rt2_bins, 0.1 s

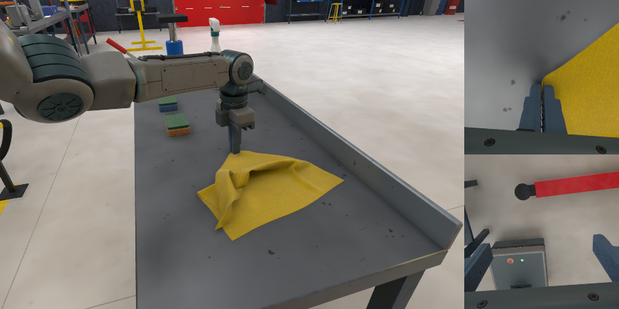R 724 -239 1085, 0 0 -100, 0 -100 0, 110. L 556 662 893, 0 0 -100, 23 -97 0, 2. Camera 369 53 1260, 24 82 -52, 96 -29 -1

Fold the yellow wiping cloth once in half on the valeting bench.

0 128 128 128 128 128 128 0 128 127 128 128 128 128 250
